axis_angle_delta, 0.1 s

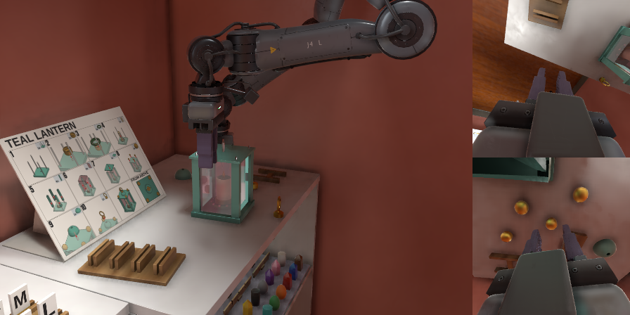R 386 -133 59, 0 0 -100, 94 34 0, 42. L 201 290 244, 0 0 -100, 22 -98 0, 24. Base. Camera -208 1074 522, 39 -87 -30, -91 -40 0

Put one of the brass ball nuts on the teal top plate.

right position: -0.1 0.2 -2.4; rotation: 0.29 -0.92 0.25 0.1
left position: 0.0 0.0 0.0
base: 0.0 0.0 0.0
